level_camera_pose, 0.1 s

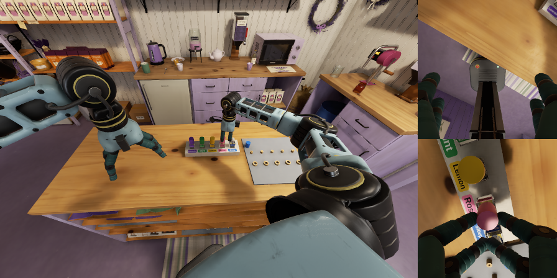R 94 535 508, 1 100 0, 22 0 98, 19, tips 19 -17 130, 19 18 131, -19 5 130, -19 -5 130. L -199 324 224, 0 100 0, 84 0 54, 112, tips 19 66 131, 19 -66 131, -19 -66 131, -19 66 131. Head -33 47. Camera 637, 0 73 68, 100 0 0
R523634377501600500522500598019t500500500i500500500m500500500r500500500 L450581306500600500584500554112t500500500i500500500m500500500r500500500 E500500

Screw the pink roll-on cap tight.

R523634376500600500543501590004t500519492i500468483m500474482r500526482 L450581306500600500584500555112
